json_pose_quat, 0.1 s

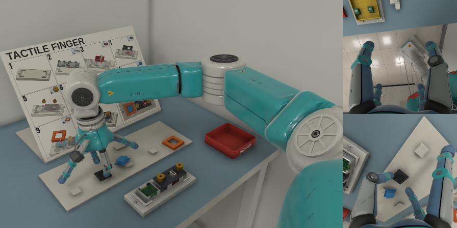R 437 -510 43, -8 -7 -99, 69 -73 0, 40, tips 0 -27 123, 95 0 110, 0 27 123, -96 0 108. L 416 -49 260, 0 0 -100, 0 -100 0, 126, tips 0 73 123, 73 0 123, 0 -73 123, -73 0 123. Camera 208 36 536, 10 -85 -51, -99 -14 4
{"right": {"position": [0.437, -0.510, 0.043], "rotation": [0.017, 0.928, 0.369, -0.047], "gripper": 0.040, "thumb": [0.000, -0.027, 0.123], "index": [0.095, 0.000, 0.110], "middle": [0.000, 0.027, 0.123], "ring": [-0.096, 0.000, 0.108]}, "left": {"position": [0.416, -0.049, 0.260], "rotation": [0.000, -1.000, 0.000, 0.001], "gripper": 0.126, "thumb": [0.000, 0.073, 0.123], "index": [0.073, 0.000, 0.123], "middle": [0.000, -0.073, 0.123], "ring": [-0.073, 0.000, 0.123]}}

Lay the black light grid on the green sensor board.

{"right": {"position": [0.435, -0.511, 0.034], "rotation": [0.018, 0.916, 0.398, -0.047], "thumb": [0.000, -0.026, 0.123], "index": [0.097, 0.000, 0.108], "ring": [-0.096, 0.000, 0.109]}}
